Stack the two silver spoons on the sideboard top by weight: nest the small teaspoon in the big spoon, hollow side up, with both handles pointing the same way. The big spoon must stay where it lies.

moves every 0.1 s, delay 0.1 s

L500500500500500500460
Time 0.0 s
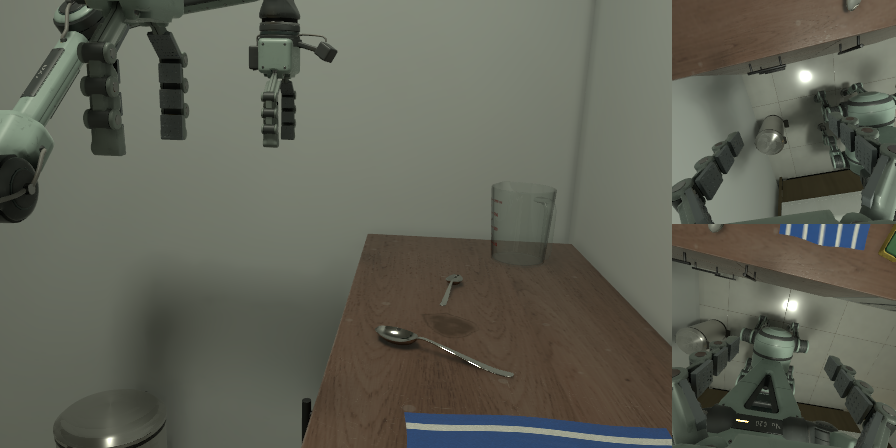C513 R458513381500600500488500401116e422475307 L477524496500600500487500401116e395478513

L505501499500503500460
L512503498500507499460
L523507497501514499500
L533512495502520498460
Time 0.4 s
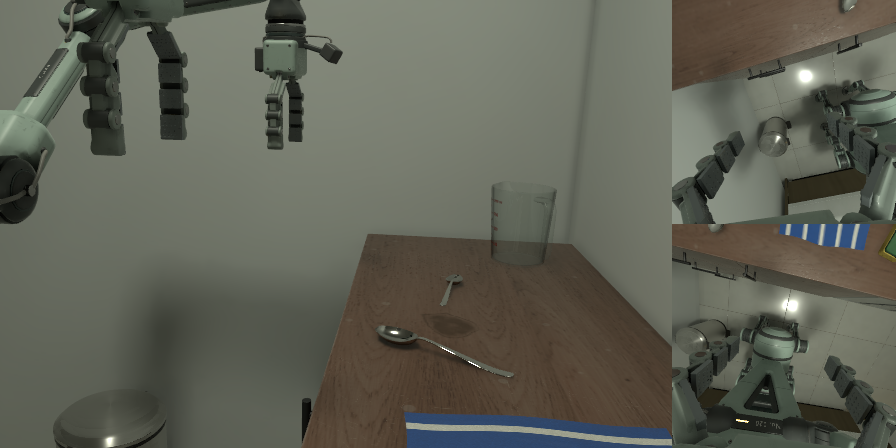C513 R458513381500600500488500401116e422475307 L481525495501600500479500402111e397478513

L540515494502524498460
L543517493501527497460
L544520493500529497460
L544521494500529496468
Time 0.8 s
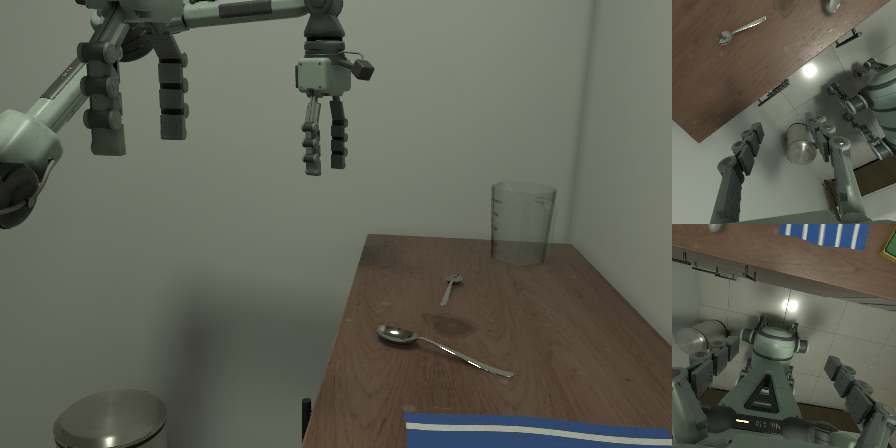C513 R458513381500600500488500401116e422475307 L498531492503600501444503417057e411480509

L544523494500528496500
L543524493500528496500
L542525493500529496500
L541527494500529496500
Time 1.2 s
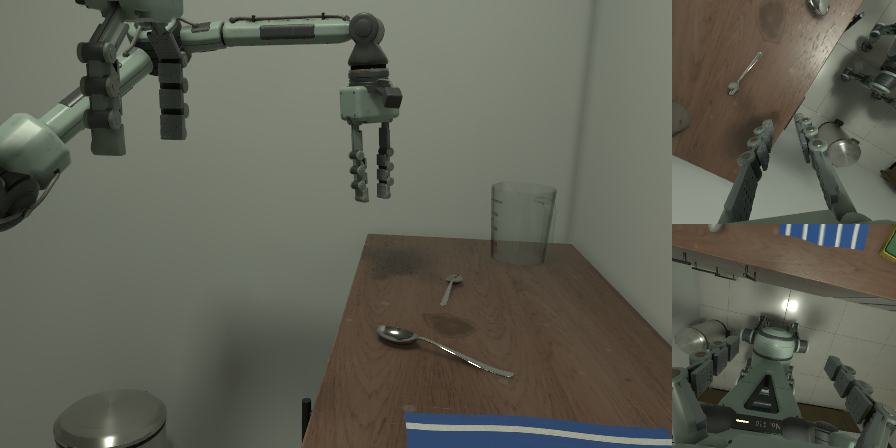C513 R458513381500600500488500401116e422475307 L517542489507600499415506448032e427485505

L539529494499529496500
L538530494499528496500
L537532495498528496500
L534535495498528496500
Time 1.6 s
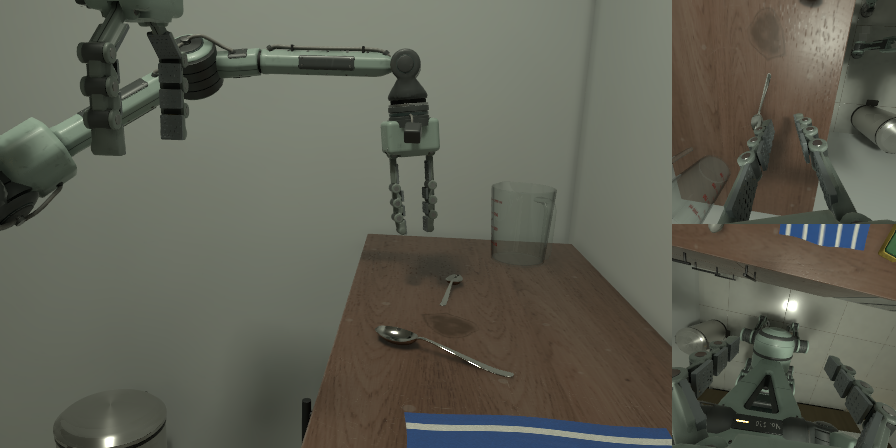C513 R458513381500600500488500401116e422475307 L534555487510599493401509489032e442494499

L529535495498527496500
L524532496499524497500
L517525497499518498500
L509516499499511498500
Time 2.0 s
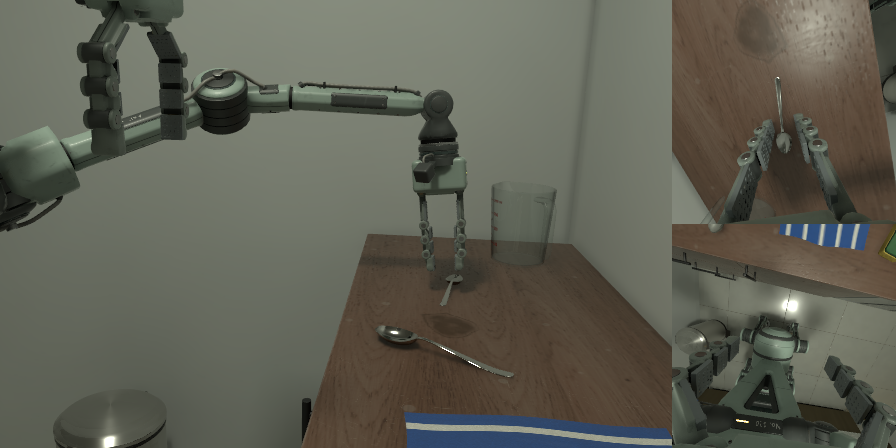C513 R458513381500600500488500401116e422475307 L546569485509599487404512527032e454507492

L504507500500505498500
L502503500500502499500e502499497
L501501499500501500500e501498496
L500500500e500497498
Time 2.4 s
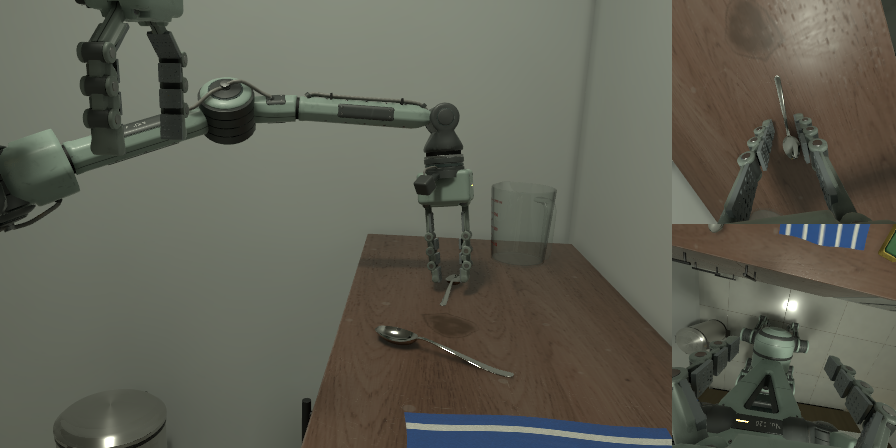C513 R458513381500600500488500401116e422475307 L548573485509598485407514534032e457511489

Le500499500
hold
hold
hold
L500501500500500500486
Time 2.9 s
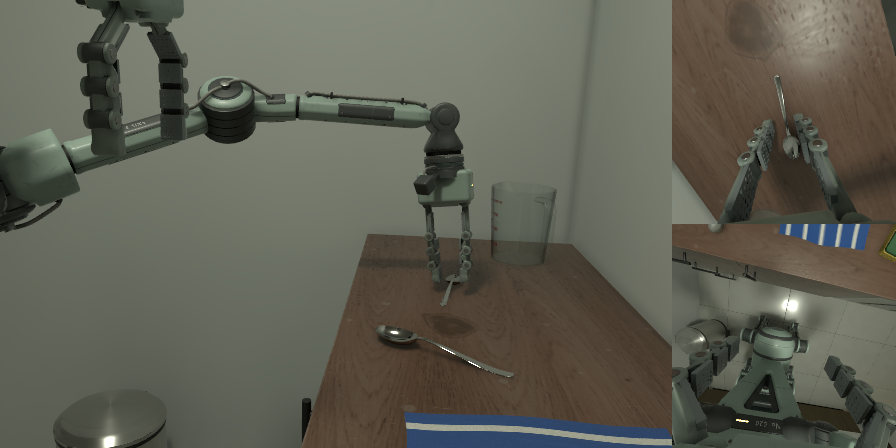C513 R458513381500600500488500401116e422475307 L548573485509598485407514534032e457510489

L500503500
L500506500
L500507500
L500507500e500499499
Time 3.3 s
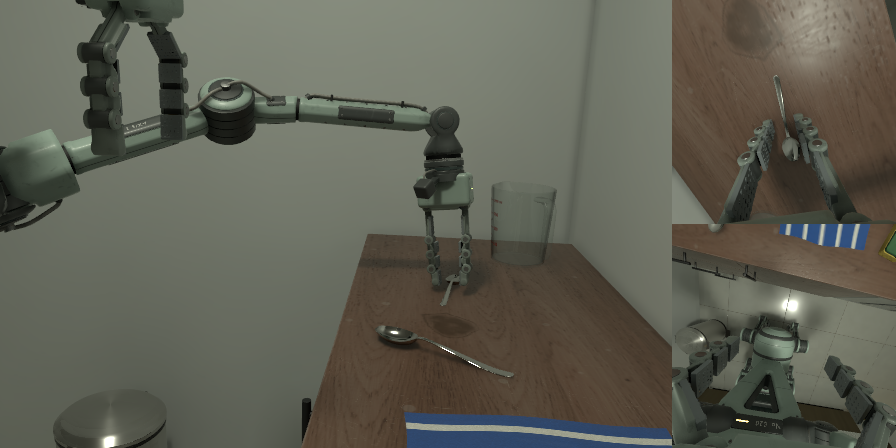C513 R458513381500600500488500401116e422475307 L548575485509598486407514534029e457511489

L500505500e500498498
L500502500e500499499
hold
hold
L500500500500500500482
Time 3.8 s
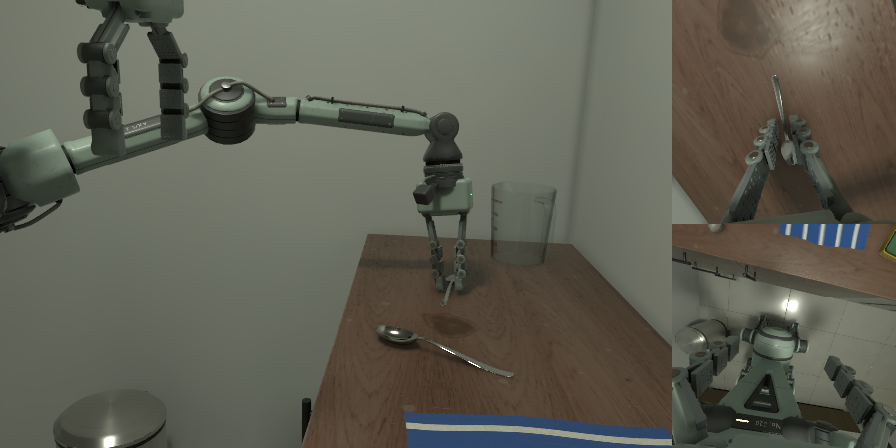C513 R458513381500600500488500401116e422475307 L548576485509598485407514534018e457511489

hold
hold
hold
hold
hold
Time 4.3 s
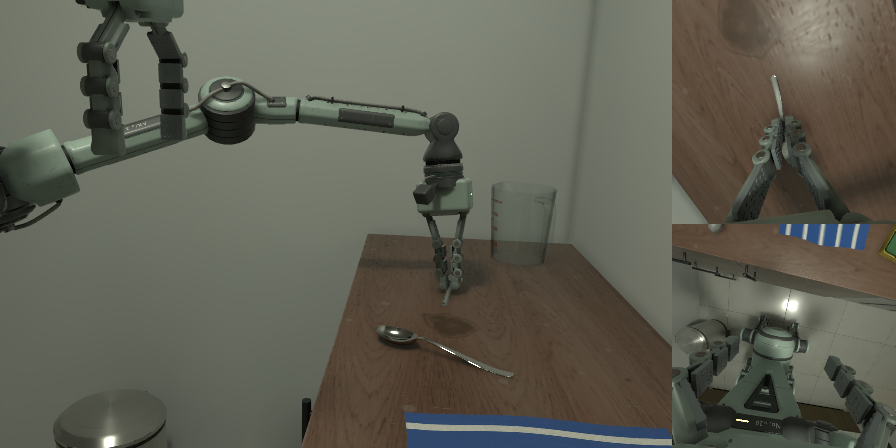C513 R458513381500600500488500401116e422475307 L548576485509598485407514534006e457511489

hold
hold
L500495500
L500488500500498500500
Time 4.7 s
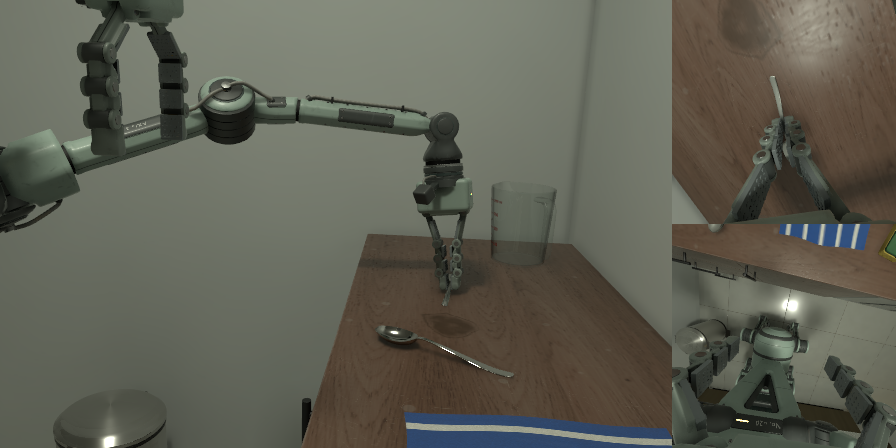C513 R458513381500600500488500401116e422475307 L548576485509598485407514534005e457511489

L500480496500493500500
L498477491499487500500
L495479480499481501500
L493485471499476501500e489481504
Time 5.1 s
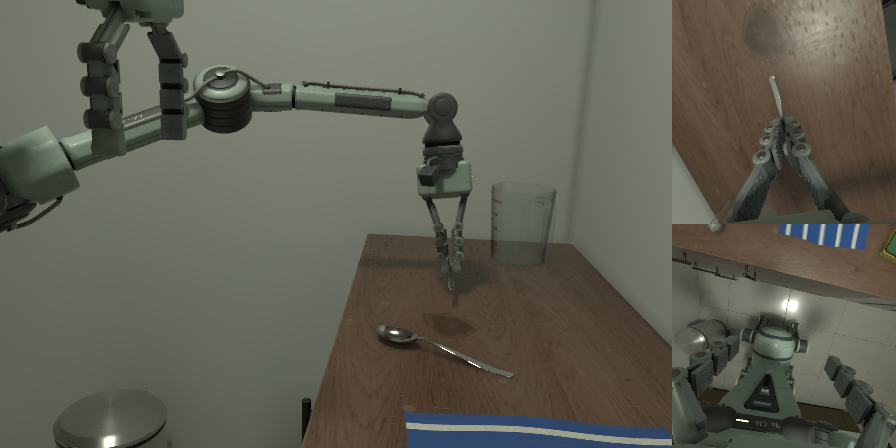C513 R458513381500600500488500401116e422475307 L547568482512598486403514520005e456506489

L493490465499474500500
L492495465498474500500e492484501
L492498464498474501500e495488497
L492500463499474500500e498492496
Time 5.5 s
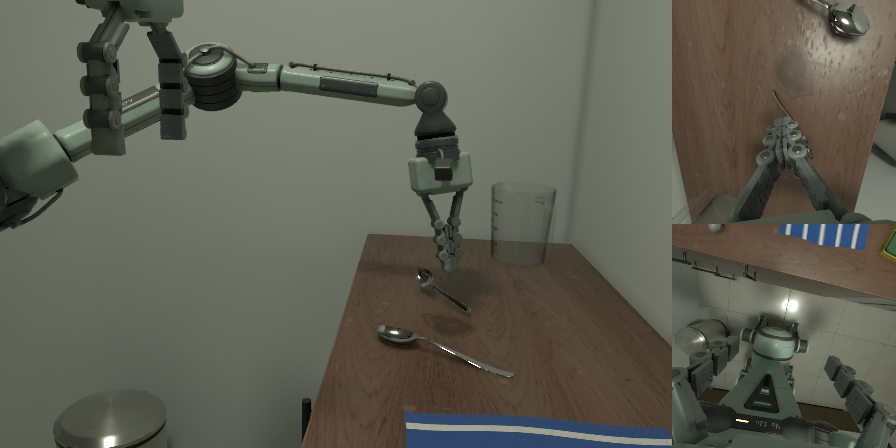C513 R458513381500600500488500401116e422475307 L544564467516598490403514481000e451498489

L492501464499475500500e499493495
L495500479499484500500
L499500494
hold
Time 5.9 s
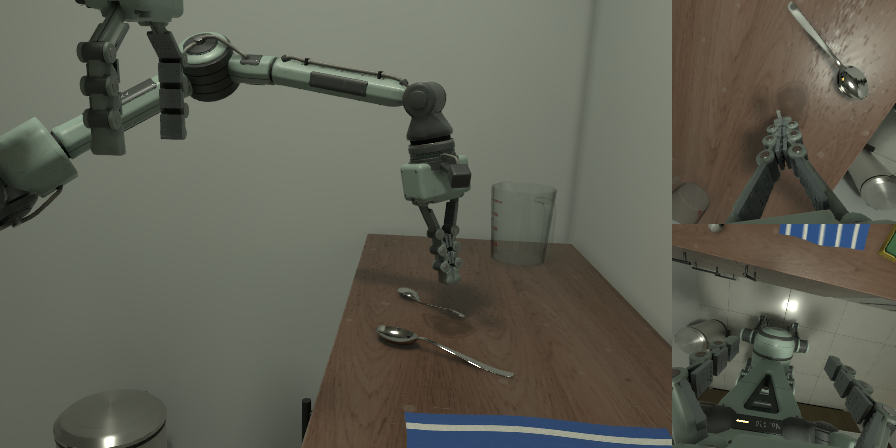C513 R458513381500600500488500401116e422475307 L541564455518598495412514454000e450494487

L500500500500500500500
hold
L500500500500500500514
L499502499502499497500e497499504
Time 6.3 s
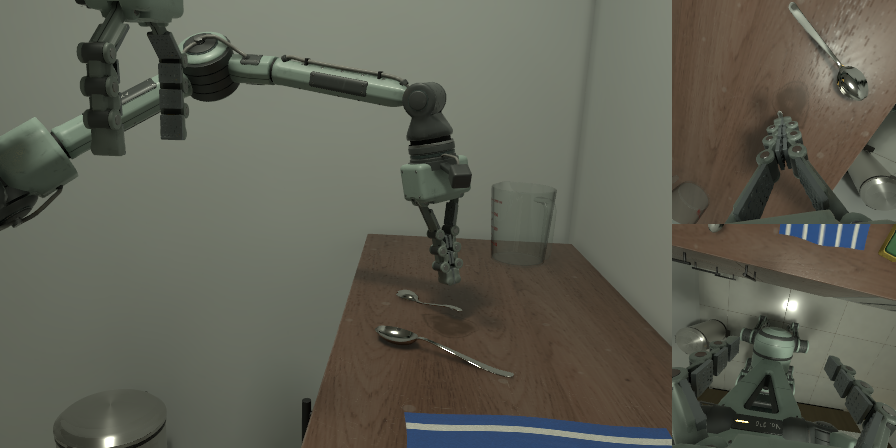C513 R458513381500600500488500401116e422475307 L541564455518598495412514454000e450494487

L498503497505498494500e494498508
L497505496508496489500e493497509
L497508495510494486500e492497509
L497510495512493484500e495498505
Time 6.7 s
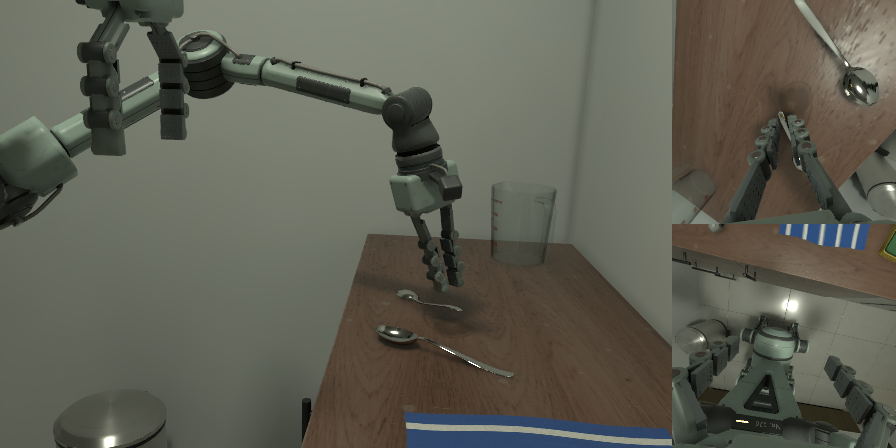C513 R458514381500600500488500401116e422475307 L540566453531595505417529452014e448493490

L498510497512494484500e499497499
L499511499512494485500e503501496
L501512501513493485500e509508495
L503511503512494486500e512512494
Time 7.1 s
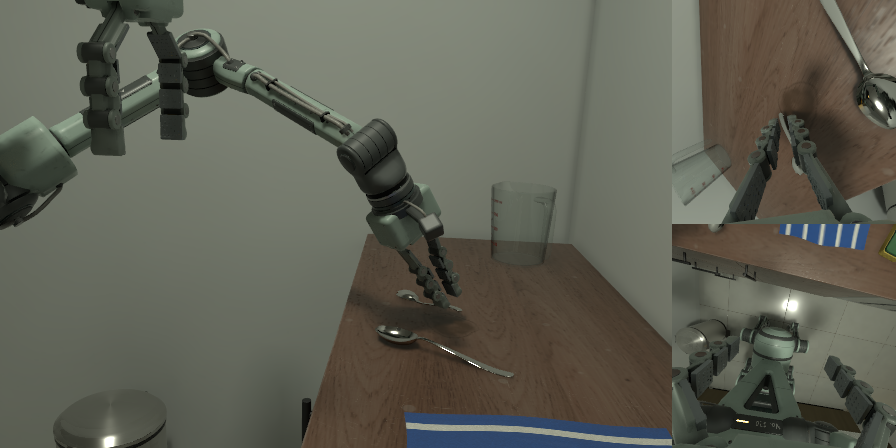C513 R458513381500600500488500401116e422475307 L539571452551582526432556453014e447493490

L504508504511495488500e511512494
L503505503508496491500e509509493
L503502502504498495500
L502501502502499498500
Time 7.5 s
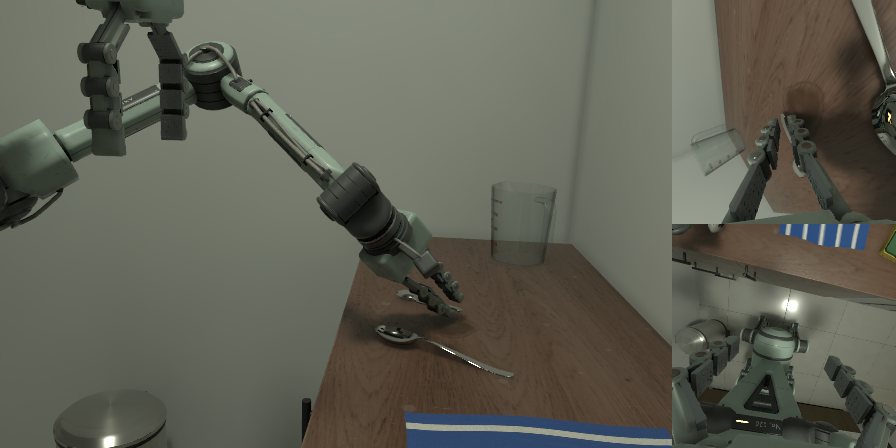C513 R458514381500600500488500401116e422475307 L541574453561568540446573458014e452498488

L501500501501499499500
hold
L500500500
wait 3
L501501501499500501500
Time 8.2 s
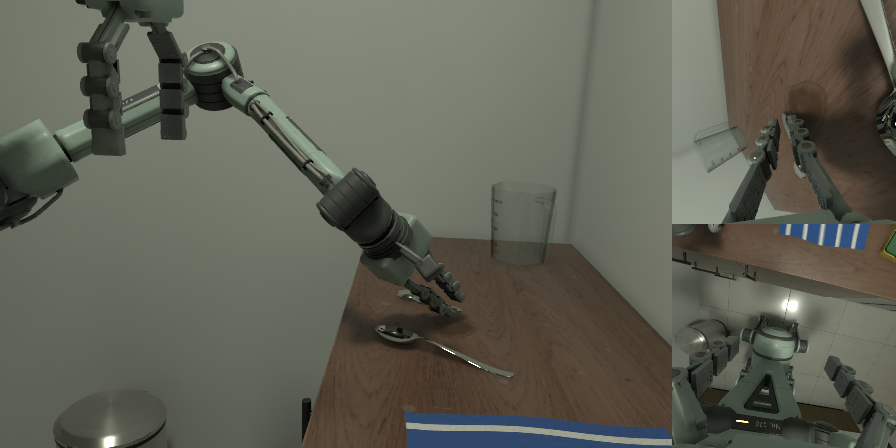C513 R458513381500600500488500401116e422475307 L541574454561567542448574458014e453498486

L503502502499501502500
L504503502498501504500
L503504502497500504500
L503504502498500504500
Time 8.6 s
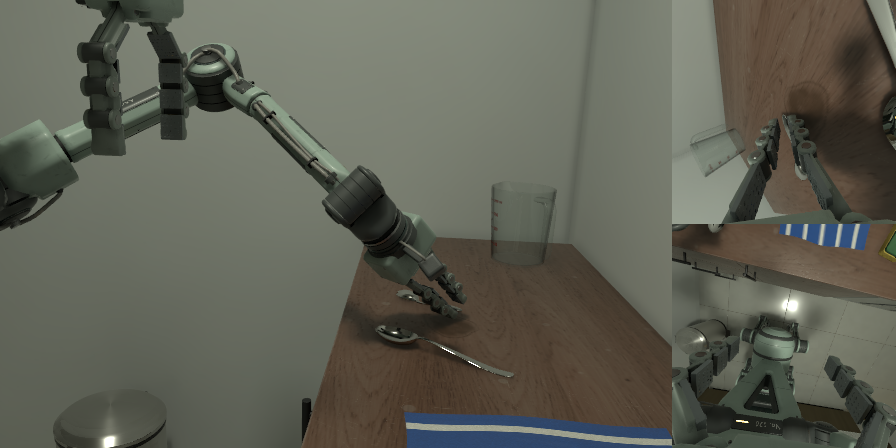C513 R458513381500600500488500401116e422475307 L542575454559570540445571457014e453498487

L502504502498501503500
L502502501499501502500
L501502501
L501502500500500501500
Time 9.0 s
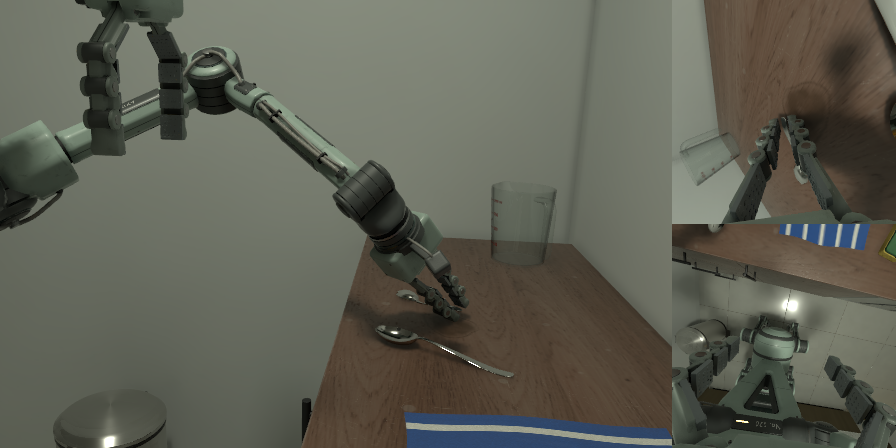C513 R458513381500600500488500401116e422475307 L543576455556574538441568455014e453499488

hold
L500501501500500500486
hold
hold
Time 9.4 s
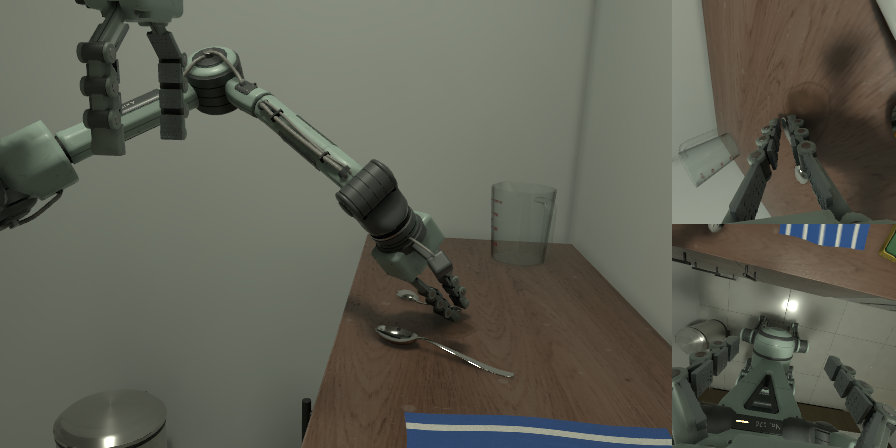C513 R458513381500600500488500401116e422475307 L543576455555574538441567455014e453499487

hold
hold
hold
hold
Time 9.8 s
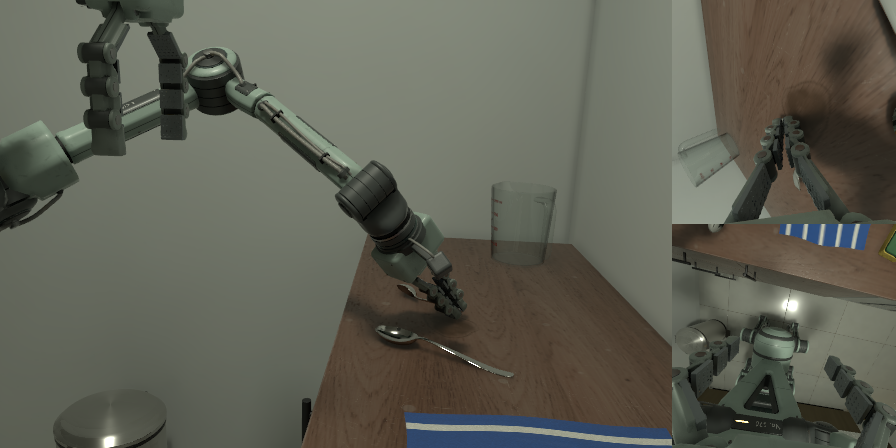C513 R458513381500600500488500401116e422475307 L543577455556574538441567455003e453500488

hold
hold
hold
L500496500499499500500
L499492501498498501500
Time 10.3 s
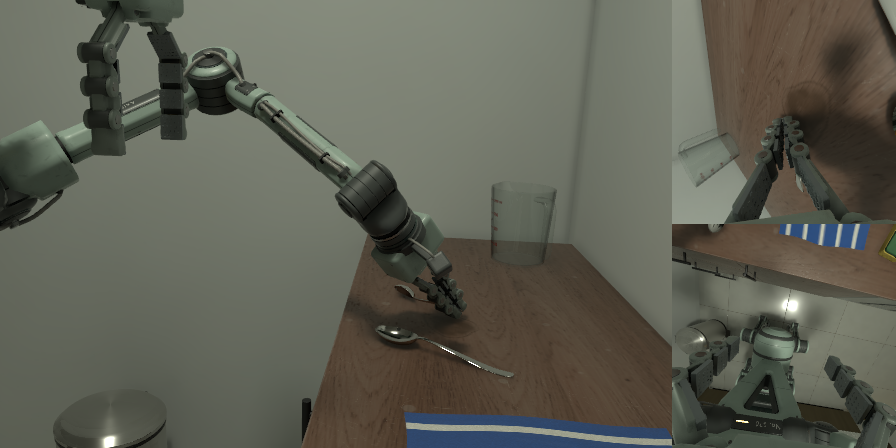C513 R458513381500600500488500401116e422475307 L543577455555574538441567455002e453499488

L498489504495493505500
L496488507491488510500
L496488509487485513500
L495490511483482513500
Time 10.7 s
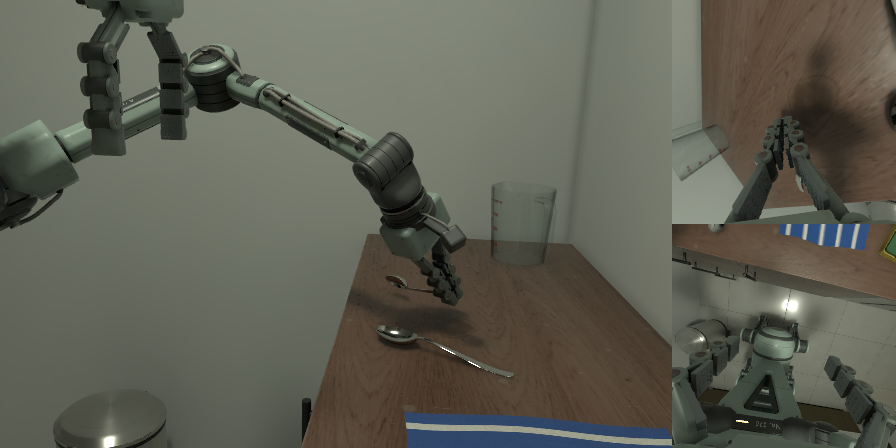C513 R458513381500600500488500401116e422475307 L542572457542583536441555441002e452499488

L496493513481480512500
L497494514481480511500
L498496514480480510500
L500497514479480508500
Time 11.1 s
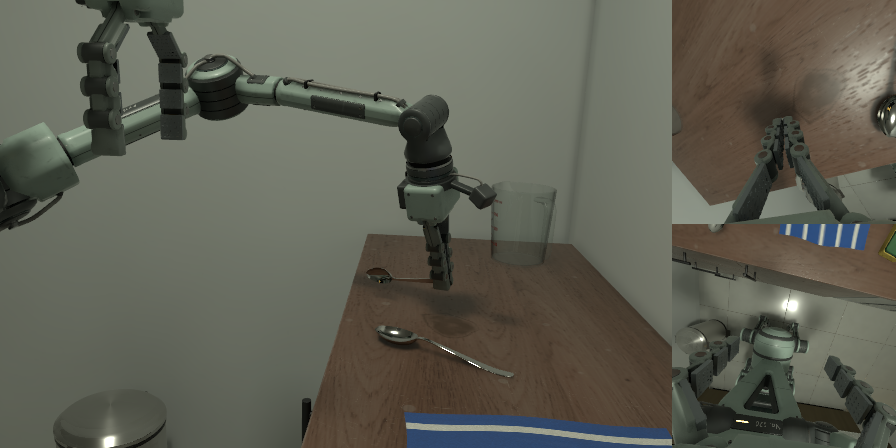C513 R458513381500600500488500401116e422475307 L540568463517597518456524413002e453502489

L502499515478481506500
L504500515478481504500
L505502514478480502500
L506504513478480500500e493513518
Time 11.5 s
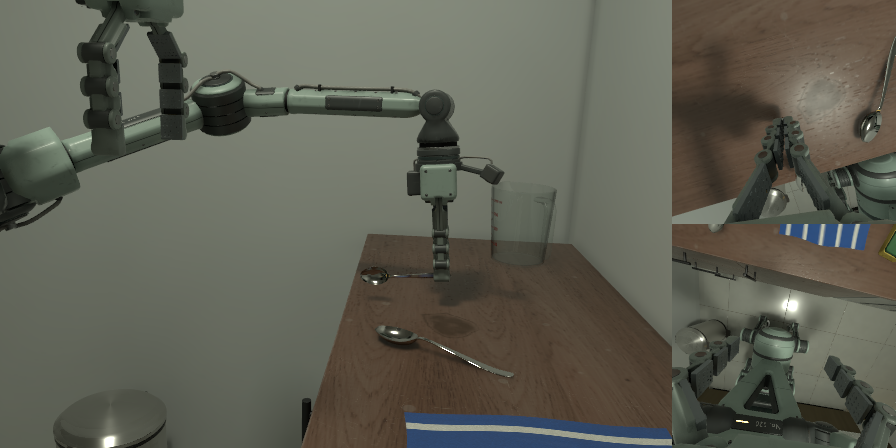C513 R458513381500600500488500401116e422475307 L541568470507599487484489402002e454509493

L507506513478480498500e490509520
L508507511478480497500e486508522
L509508510478480495500e482509525
L509510509479481493500e479511527
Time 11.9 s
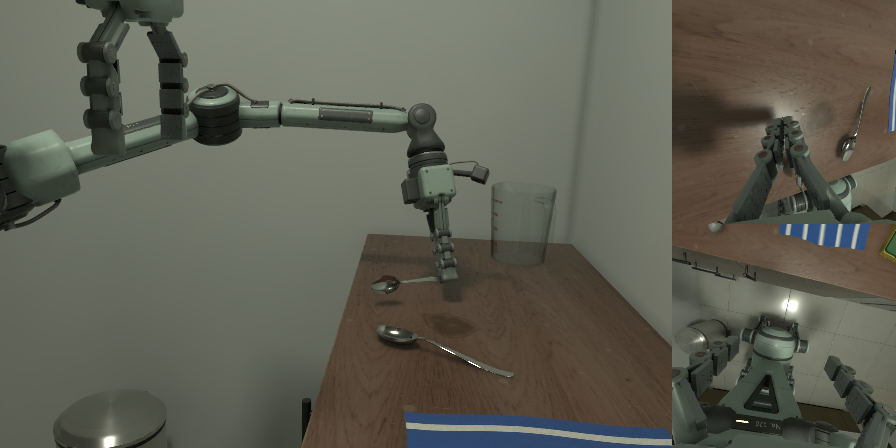C513 R458513381500600500488500401116e422475307 L545571475519589458513456411002e449513502

L507511507483484493500e480510524
L505510504487488495500e484510518
L503508501493493496500e490506511
L501506501497497498500e495500504
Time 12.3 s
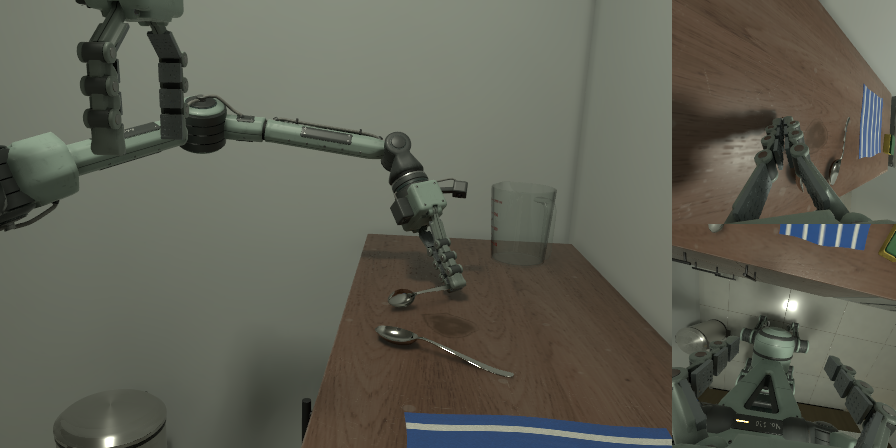C513 R458513381500600500488500401116e422475307 L548575477537575445526435429002e441518512

L500503500e499498500
L500502499e500502500
Le500502500
hold
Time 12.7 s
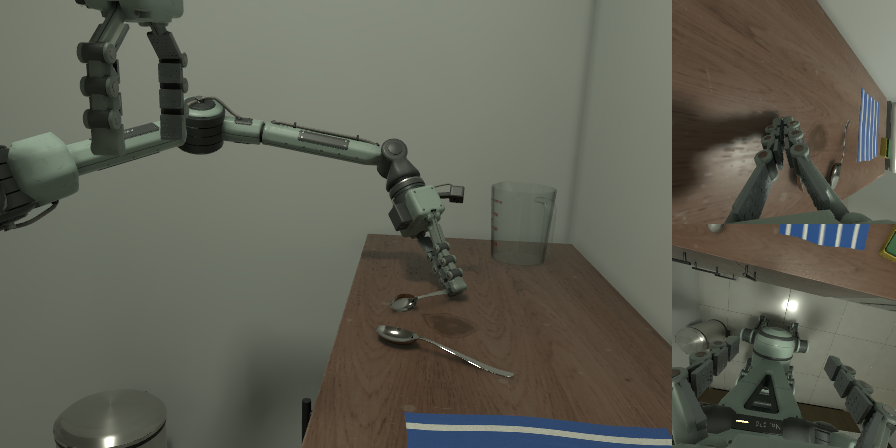C513 R458513381500600500488500401116e422475307 L548576477538573444526433430002e440518513

hold
L500500500500500499510
L500501500500500500507
hold
hold
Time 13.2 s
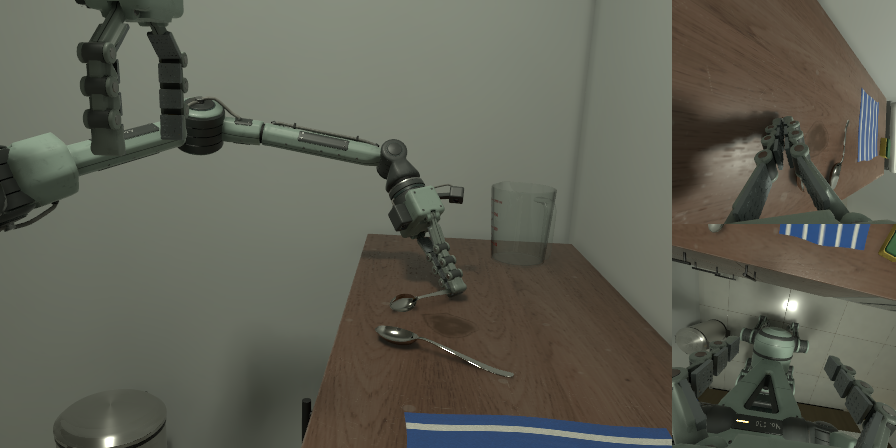C513 R458513381500600500488500401116e422475307 L548577477538573444526433430003e440519513

hold
hold
L500500500
L500498500502500500500
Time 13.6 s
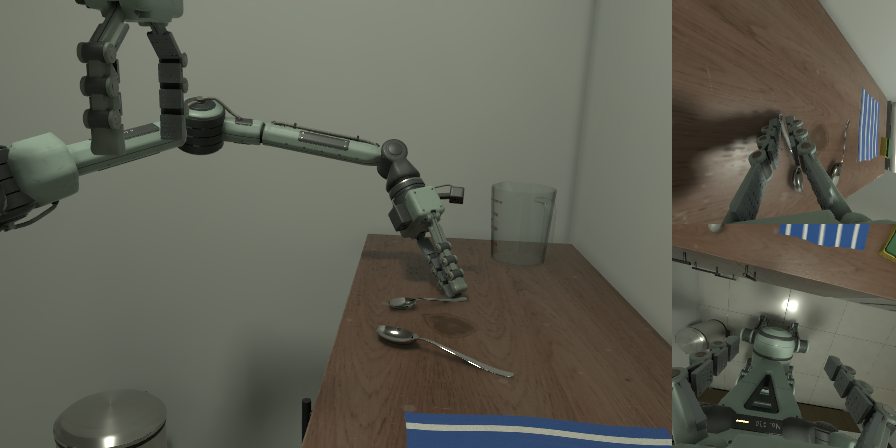C513 R458513381500600500488500401116e422475307 L548577477538574444526433430013e440519513

L499497501504500501500
L498495500506500503500
L496494498508500505519
L494493495510501507500
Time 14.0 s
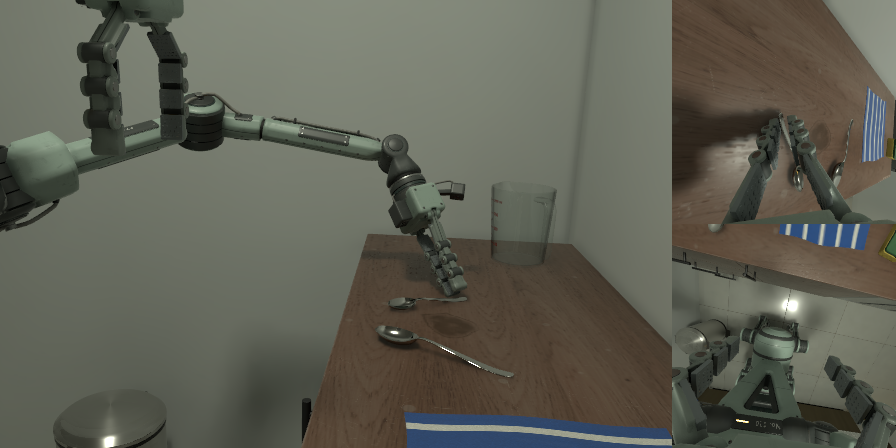C513 R458513381500600500488500401116e422475307 L547575478537577448528438427013e441516512

L492493494512501508500
L491493494514501508500
L490494493515501509500
L490496492515501509500
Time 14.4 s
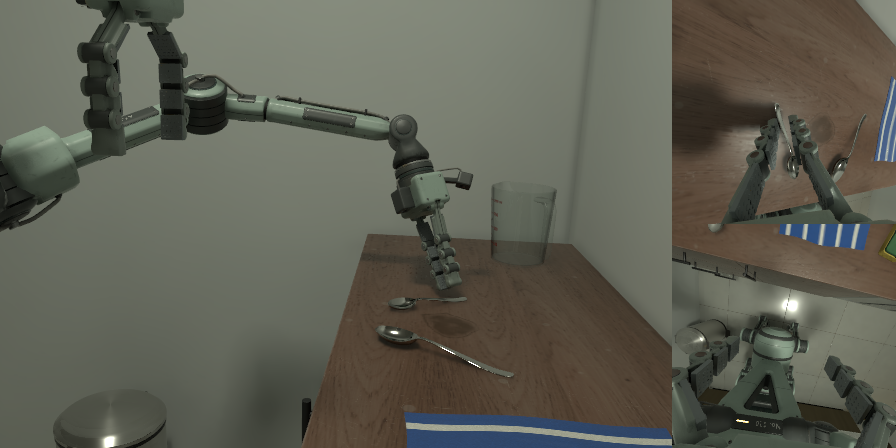C513 R458513381500600500488500401116e422475307 L544572475527589463532455417021e443508506

L490497491515501509500
L489499491515501508500
L489500492515501508500
L490500493513501508500
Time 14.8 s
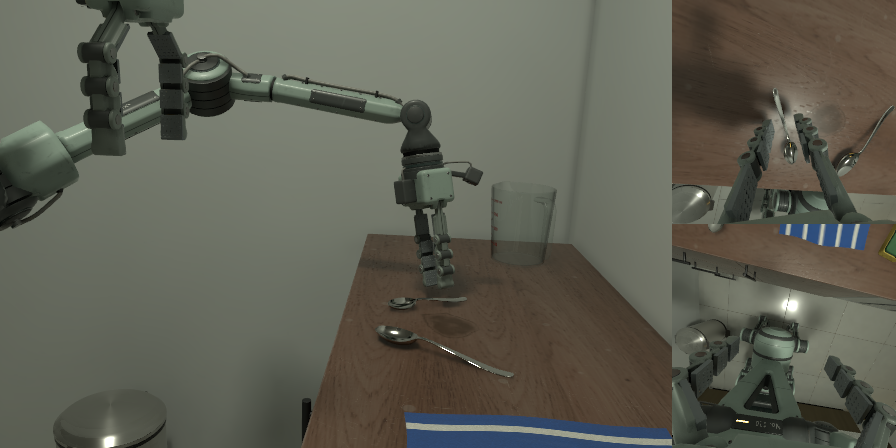C513 R458513381500600500488500401116e422475307 L539571471514598484535480409032e448500496

L492501494511500506500e509496484
L494503495507500504500e505501493
L496503497503501502500
L498502498
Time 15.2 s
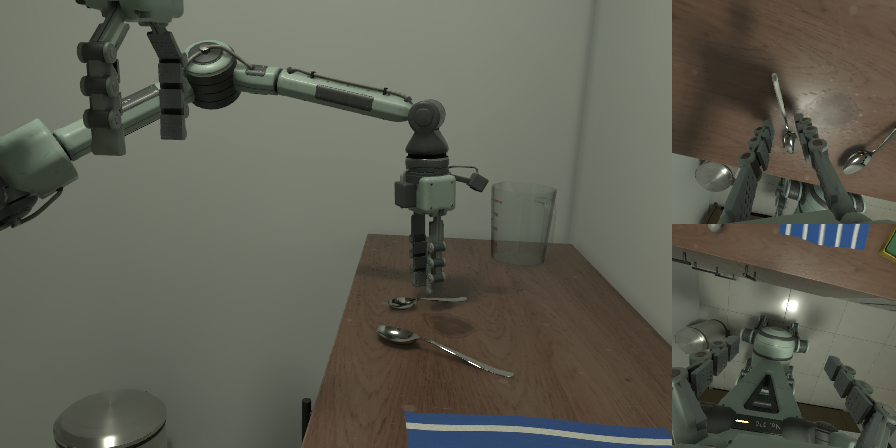C513 R458513381500600500488500401116e422475307 L536571469505600501536499407032e451497489

hold
hold
hold
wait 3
L500502499503500501486
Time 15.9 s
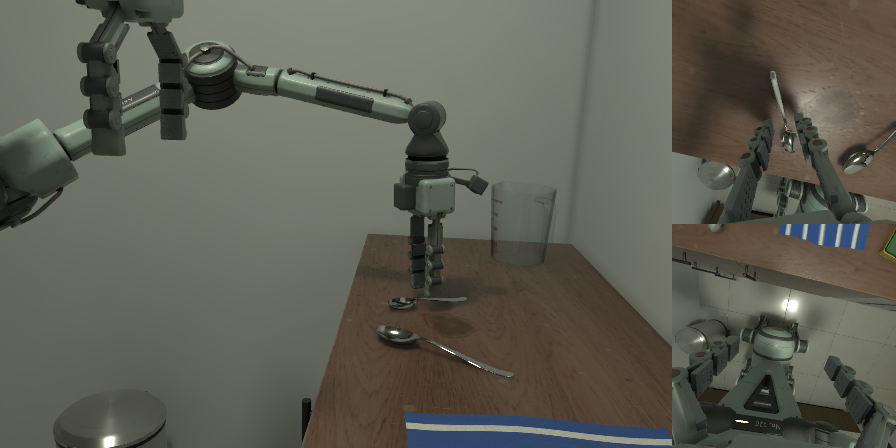C513 R458513381500600500488500401116e422475307 L535572468504600501535500406032e451497489

L500503498505500502500e506503492
L501504497506499502500e508506492
L501505498507499503500e509508491
L501506498508500503500e510512493
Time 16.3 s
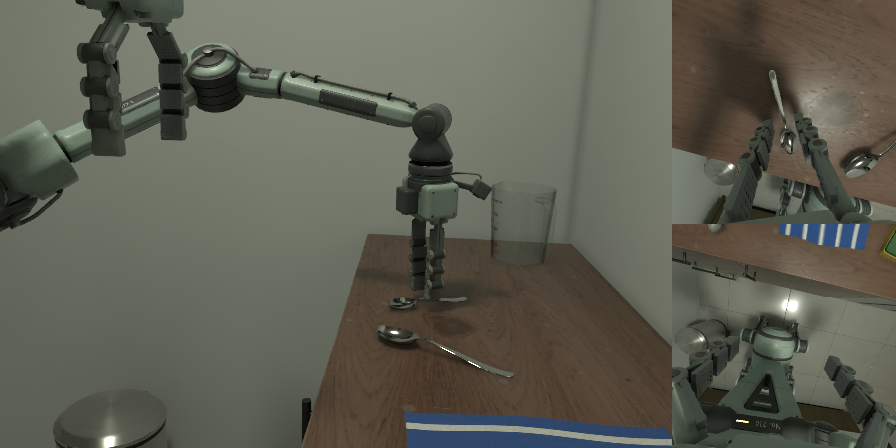C513 R458514381500600500488500401116e422475307 L535573468502600508536506407032e453499486

L500507499507500503500e509516497
L500506500506500502500e508515498
L500504500506500502500e506513498
L500503500504500502500e504511499
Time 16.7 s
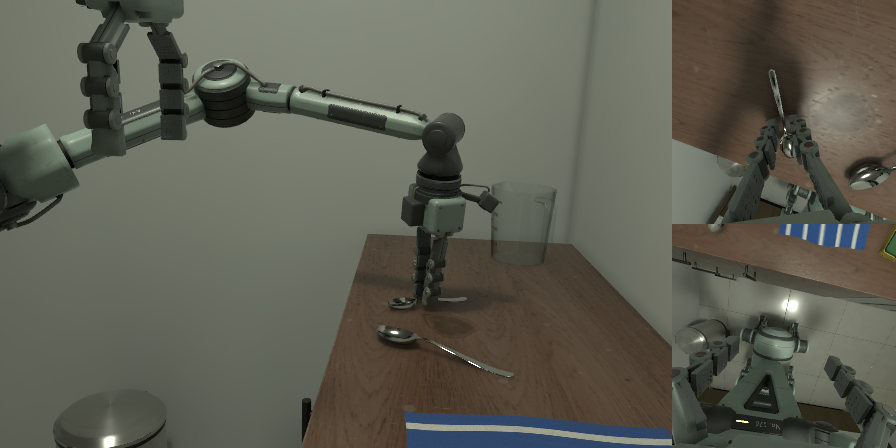C513 R458514381500600500488500401116e422475307 L535576467498598518535518408018e457505484

L500502500502500501500
hold
hold
L500500500500500500482
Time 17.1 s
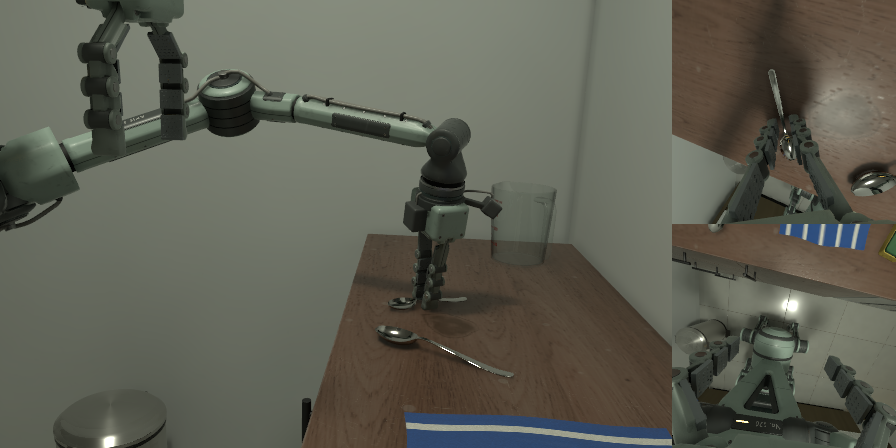C513 R458513381500600500488500401116e422475307 L535577467496597522535522409018e459507484

hold
hold
hold
hold
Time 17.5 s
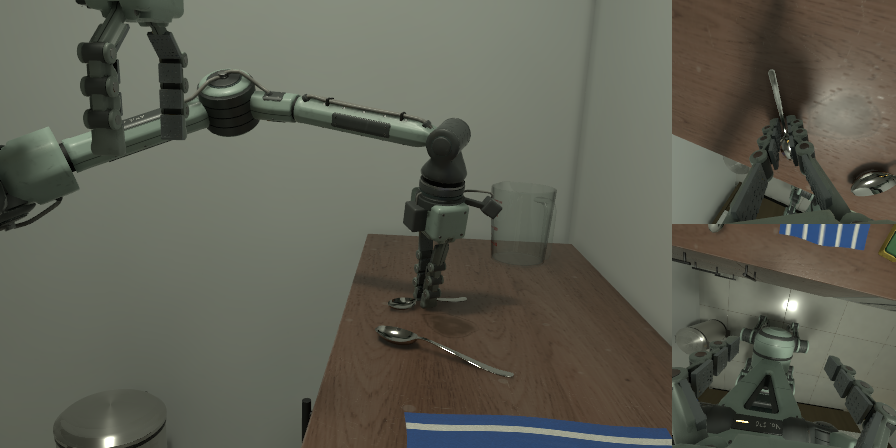C513 R458513381500600500488500401116e422475307 L535577467496597522535522409006e459507483

hold
hold
hold
L500494500
L500487500500502500500e498498502
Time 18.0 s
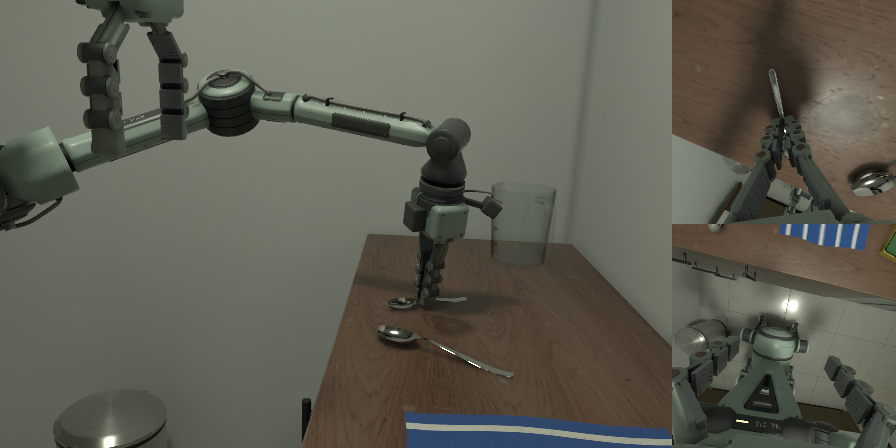C513 R458513381500600500488500401116e422475307 L535577467496597522535522409005e459507483

L500480498499508499500
L501478494497514498500
L502479487495521497500
L503484479493526497500
